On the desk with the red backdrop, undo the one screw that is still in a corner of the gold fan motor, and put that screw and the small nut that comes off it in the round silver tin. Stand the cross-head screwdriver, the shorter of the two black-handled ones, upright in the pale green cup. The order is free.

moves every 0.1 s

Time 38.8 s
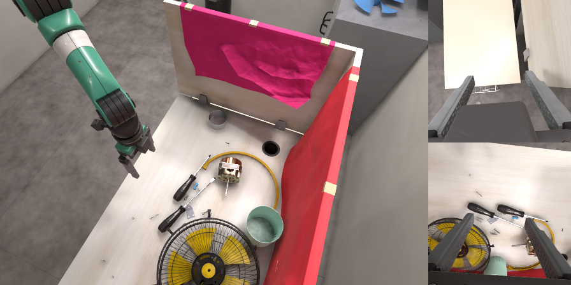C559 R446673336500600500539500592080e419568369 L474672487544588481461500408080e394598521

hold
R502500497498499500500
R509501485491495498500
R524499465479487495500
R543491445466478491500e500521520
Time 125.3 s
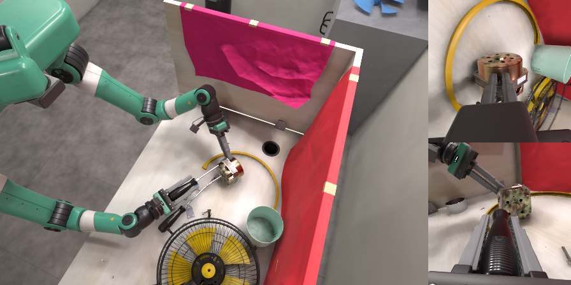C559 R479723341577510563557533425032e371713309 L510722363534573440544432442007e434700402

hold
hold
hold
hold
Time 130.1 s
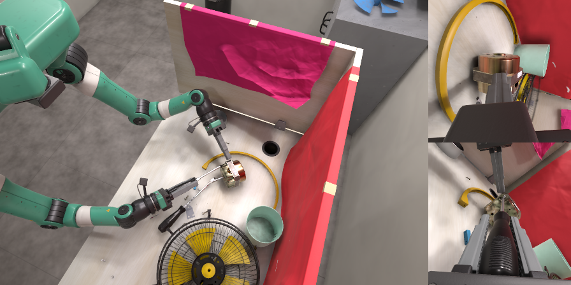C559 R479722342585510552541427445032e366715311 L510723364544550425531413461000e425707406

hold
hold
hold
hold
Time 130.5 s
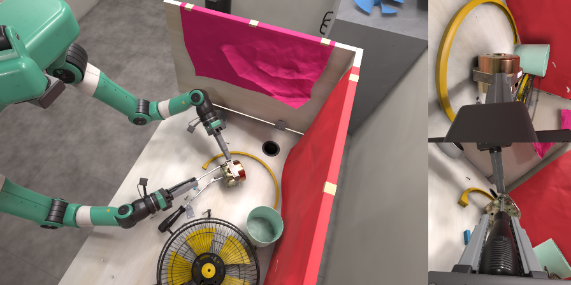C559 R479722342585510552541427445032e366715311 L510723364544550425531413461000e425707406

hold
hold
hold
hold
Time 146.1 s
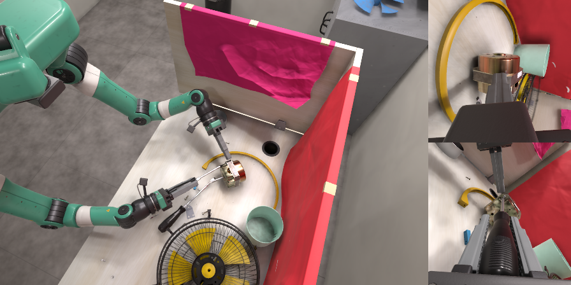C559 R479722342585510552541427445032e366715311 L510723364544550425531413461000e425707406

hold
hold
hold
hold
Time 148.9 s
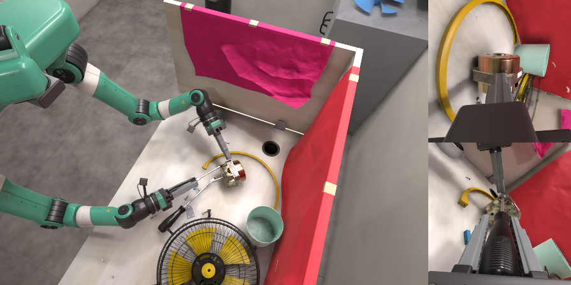C559 R479722342585510552541427445032e366715311 L510723364544550425531413461000e425707406

hold
hold
hold
hold
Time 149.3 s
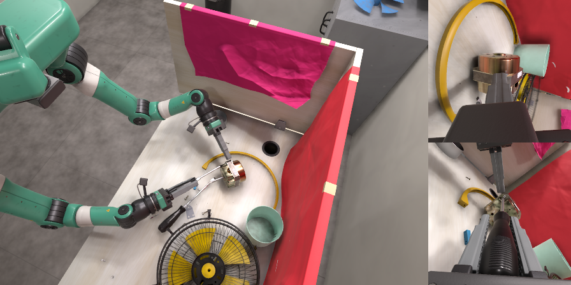C559 R479722342585510552541427445032e366715311 L510723364544550425531413461000e425707406

hold
hold
hold
hold
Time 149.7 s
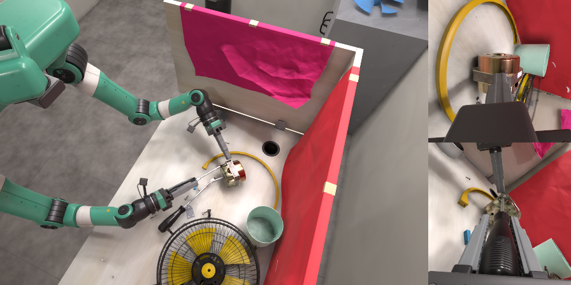C559 R479722342585510552541427445032e366715311 L510723364544550425531413461000e425707406

hold
hold
hold
hold
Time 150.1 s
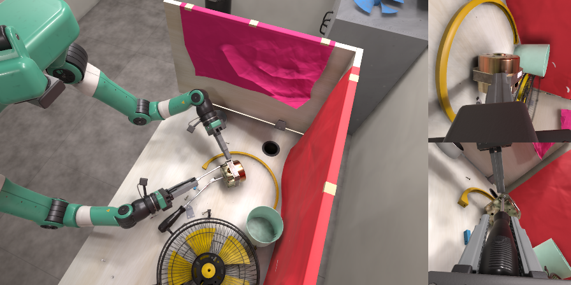C559 R479722342585510552541427445032e366715311 L510723364544550425531413461000e425707406

hold
hold
hold
hold
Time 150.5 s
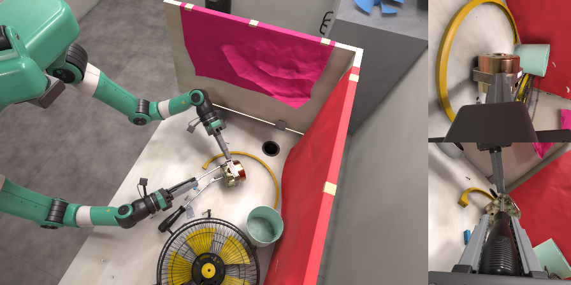C559 R479722342585510552541427445032e366715311 L510723364544550425531413461000e425707406

hold
hold
hold
hold
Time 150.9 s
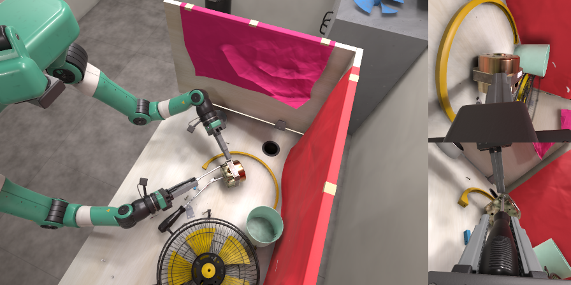C559 R479722342585510552541427445032e366715311 L510723364544550425531413461000e425707406

hold
hold
hold
hold
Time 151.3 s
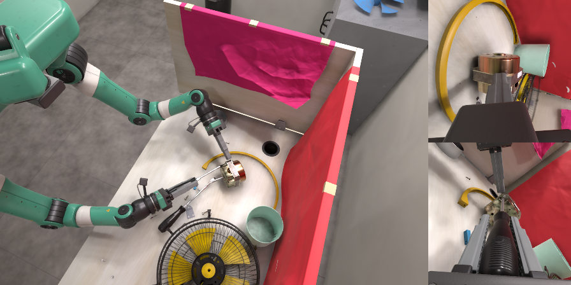C559 R479722342585510552541427445032e366715311 L510723364544550425531413461000e425707406

hold
hold
hold
hold
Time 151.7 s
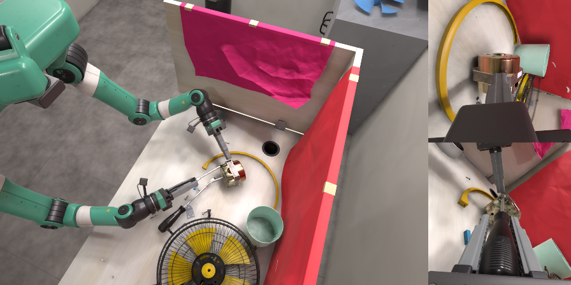C559 R479722342585510552541427445032e366715311 L510723364544550425531413461000e425707406

hold
hold
hold
hold
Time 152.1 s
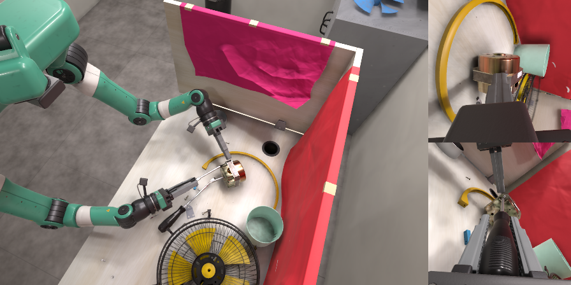C559 R479722342585510552541427445032e366715311 L510723364544550425531413461000e425707406

hold
hold
hold
hold
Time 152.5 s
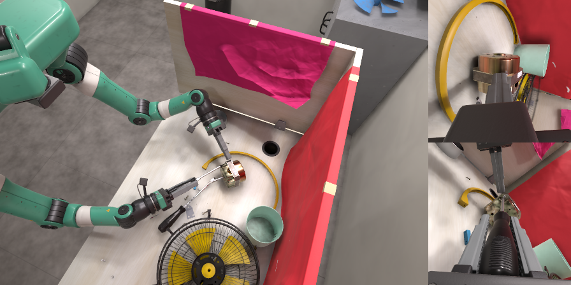C559 R479722342585510552541427445032e366715311 L510723364544550425531413461000e425707406

hold
hold
hold
hold
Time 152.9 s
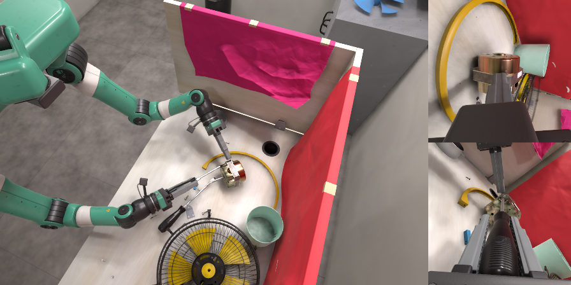C559 R479722342585510552541427445032e366715311 L510723364544550425531413461000e425707406

hold
hold
hold
hold
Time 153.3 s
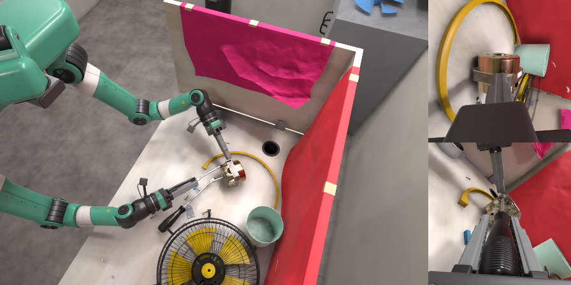C559 R479722342585510552541427445032e366715311 L510723364544550425531413461000e425707406

hold
hold
hold
hold
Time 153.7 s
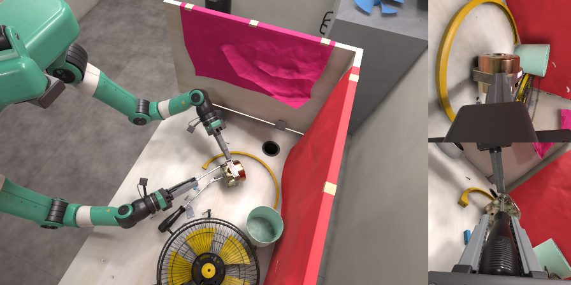C559 R479722342585510552541427445032e366715311 L510723364544550425531413461000e425707406

hold
hold
hold
hold
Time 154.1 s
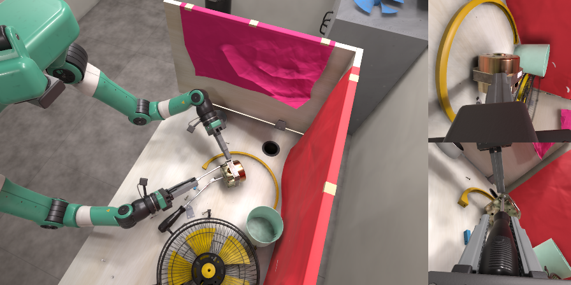C559 R479722342585510552541427445032e366715311 L510723364544550425531413461000e425707406

hold
hold
hold
hold
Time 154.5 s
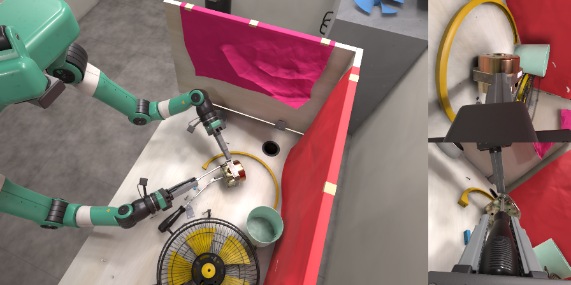C559 R479722342585510552541427445032e366715311 L510723364544550425531413461000e425707406

hold
hold
hold
hold
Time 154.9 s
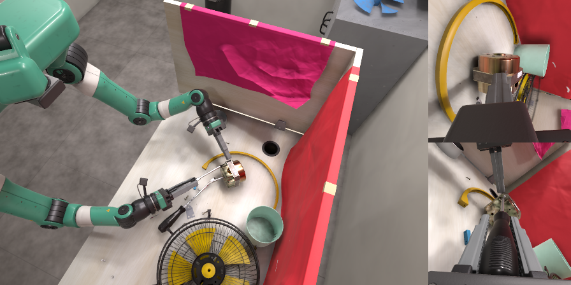C559 R479722342585510552541427445032e366715311 L510723364544550425531413461000e425707406

hold
hold
hold
hold
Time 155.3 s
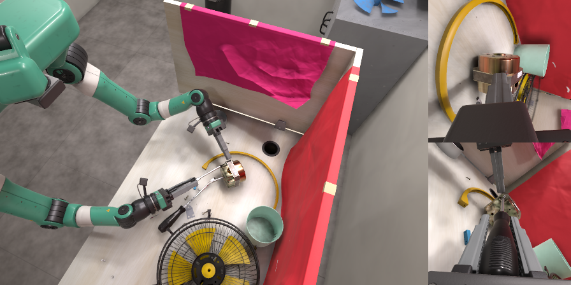C559 R479722342585510552541427445032e366715311 L510723364544550425531413461000e425707406

hold
hold
hold
hold
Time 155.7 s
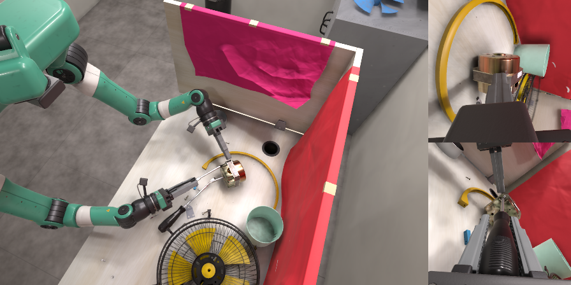C559 R479722342585510552541427445032e366715311 L510723364544550425531413461000e425707406

hold
hold
hold
hold
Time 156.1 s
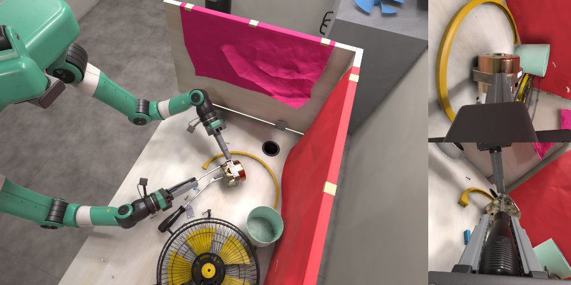C559 R479722342585510552541427445032e366715311 L510723364544550425531413461000e425707406

hold
hold
hold
hold
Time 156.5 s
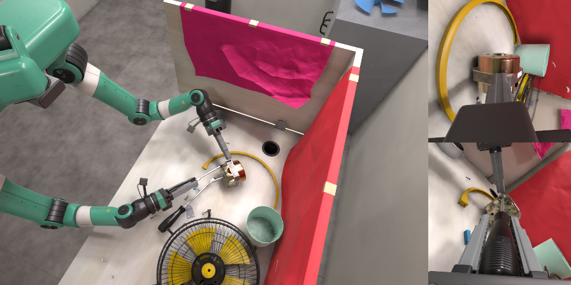C559 R479722342585510552541427445032e366715311 L510723364544550425531413461000e425707406

hold
hold
hold
hold
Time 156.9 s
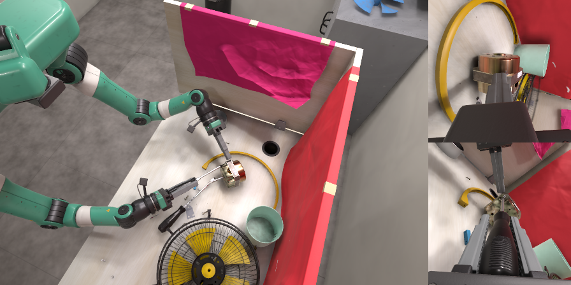C559 R479722342585510552541427445032e366715311 L510723364544550425531413461000e425707406

hold
hold
hold
hold
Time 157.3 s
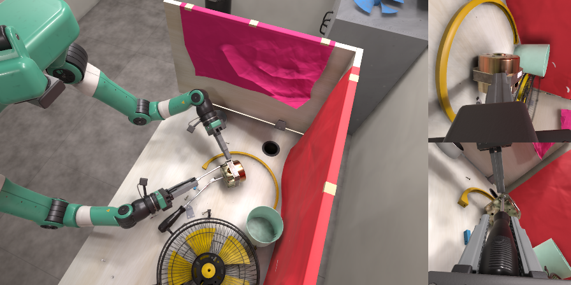C559 R479722342585510552541427445032e366715311 L510723364544550425531413461000e425707406

hold
hold
hold
hold
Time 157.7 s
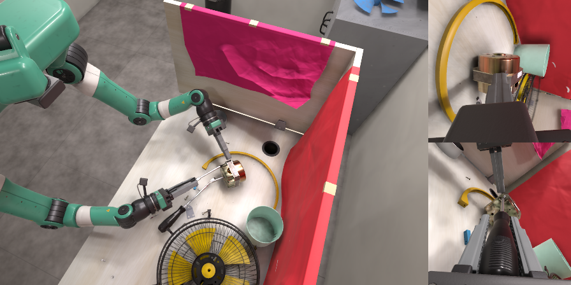C559 R479722342585510552541427445032e366715311 L510723364544550425531413461000e425707406

hold
hold
hold
hold
